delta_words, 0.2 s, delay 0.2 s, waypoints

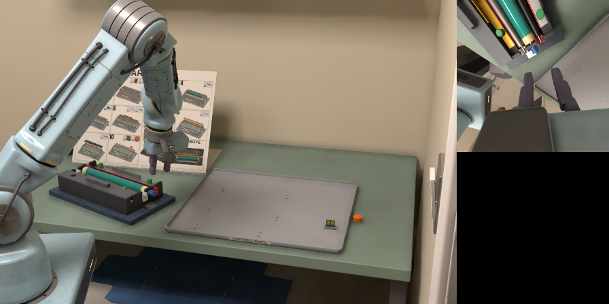R -192 625 1455, -16 98 12, 83 6 56, 28. Base. Camera 1529, -1 37 93, 100 2 0

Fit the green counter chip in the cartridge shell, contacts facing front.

R right 109 down 8 near 26 tipnear 4 cw 13 tipright 1 B500500500
